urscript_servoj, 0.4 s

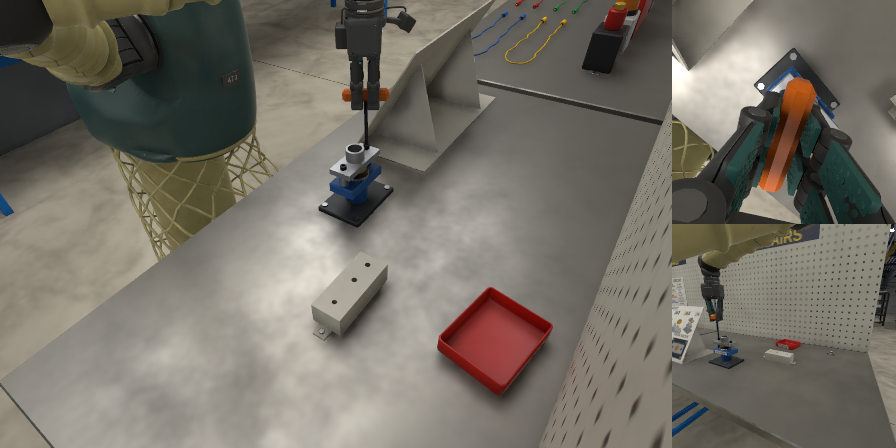R joints 121 35 76 116 -66 -83 -134, 605 -35 1081, 0 0 -100, 50 -87 0, 17. Torso joints 586. Base. Camera 1015 -677 1458, -46 58 -67, 82 57 -6
servoj([2.1103, 0.6097, 1.3180, 2.0214, -1.1467, -1.4553, -2.3371])
rq_move(217)
set_torso([0.586])
set_base([0.000, 0.000, 0.0000])

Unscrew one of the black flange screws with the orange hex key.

servoj([2.0706, 0.6212, 1.3654, 2.0212, -1.1654, -1.4855, -2.7148])
rq_move(255)
